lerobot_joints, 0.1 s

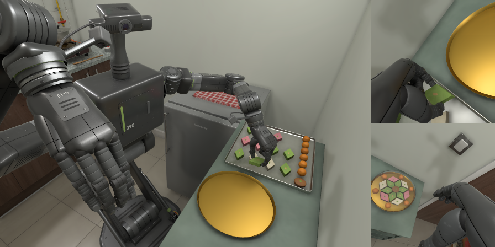R joints 121 55 -60 94 -94 113 -144, 424 -320 399, 0 0 -100, 100 0 0, 96, tips 15 -12 123, 21 106 124, 4 106 125, -13 107 122, -28 104 102. L joints 70 61 -61 118 60 -74 41, 481 236 64, 0 0 -100, -97 23 0, 19, tips 15 -23 124, 15 -71 125, 6 -45 67, -10 -41 60, -21 -40 54. Torso joints 277. Base. Camera 669 -420 655, -53 63 -57, 76 66 2
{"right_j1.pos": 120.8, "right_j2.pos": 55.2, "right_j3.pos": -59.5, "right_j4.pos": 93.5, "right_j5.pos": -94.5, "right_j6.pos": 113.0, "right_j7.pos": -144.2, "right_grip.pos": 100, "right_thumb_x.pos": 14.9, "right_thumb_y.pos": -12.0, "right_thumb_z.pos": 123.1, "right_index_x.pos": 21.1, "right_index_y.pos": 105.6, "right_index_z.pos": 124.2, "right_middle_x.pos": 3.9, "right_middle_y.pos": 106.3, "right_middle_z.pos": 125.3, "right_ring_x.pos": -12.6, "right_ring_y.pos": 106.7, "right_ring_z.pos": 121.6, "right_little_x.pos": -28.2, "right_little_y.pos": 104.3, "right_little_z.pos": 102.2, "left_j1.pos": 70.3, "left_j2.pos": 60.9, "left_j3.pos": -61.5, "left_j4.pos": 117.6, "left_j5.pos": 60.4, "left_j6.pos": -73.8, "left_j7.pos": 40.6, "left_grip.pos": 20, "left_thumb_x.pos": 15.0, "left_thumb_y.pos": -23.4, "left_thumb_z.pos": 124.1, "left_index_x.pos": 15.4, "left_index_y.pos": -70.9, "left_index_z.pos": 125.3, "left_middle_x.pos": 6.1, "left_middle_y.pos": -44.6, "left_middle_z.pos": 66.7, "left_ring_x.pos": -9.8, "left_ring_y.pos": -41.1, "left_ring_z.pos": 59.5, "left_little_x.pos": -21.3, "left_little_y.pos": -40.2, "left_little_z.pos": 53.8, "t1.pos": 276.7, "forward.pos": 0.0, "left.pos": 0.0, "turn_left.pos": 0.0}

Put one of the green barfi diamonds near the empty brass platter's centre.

{"right_j1.pos": 120.7, "right_j2.pos": 55.3, "right_j3.pos": -59.5, "right_j4.pos": 93.5, "right_j5.pos": -94.5, "right_j6.pos": 113.0, "right_j7.pos": -144.2, "right_grip.pos": 100, "right_thumb_x.pos": 14.9, "right_thumb_y.pos": -12.0, "right_thumb_z.pos": 123.1, "right_index_x.pos": 21.1, "right_index_y.pos": 105.6, "right_index_z.pos": 124.3, "right_middle_x.pos": 3.9, "right_middle_y.pos": 106.3, "right_middle_z.pos": 125.3, "right_ring_x.pos": -12.6, "right_ring_y.pos": 106.7, "right_ring_z.pos": 121.6, "right_little_x.pos": -28.2, "right_little_y.pos": 104.3, "right_little_z.pos": 102.2, "left_j1.pos": 71.1, "left_j2.pos": 55.0, "left_j3.pos": -62.2, "left_j4.pos": 118.4, "left_j5.pos": 61.4, "left_j6.pos": -74.2, "left_j7.pos": 36.8, "left_grip.pos": 5, "left_thumb_x.pos": 15.2, "left_thumb_y.pos": -29.1, "left_thumb_z.pos": 123.1, "left_index_x.pos": 16.0, "left_index_y.pos": -65.9, "left_index_z.pos": 124.4, "left_middle_x.pos": 6.2, "left_middle_y.pos": -44.6, "left_middle_z.pos": 66.6, "left_ring_x.pos": -9.8, "left_ring_y.pos": -41.7, "left_ring_z.pos": 58.9, "left_little_x.pos": -21.0, "left_little_y.pos": -39.9, "left_little_z.pos": 54.3, "t1.pos": 276.7, "forward.pos": 0.0, "left.pos": 0.0, "turn_left.pos": 0.0}
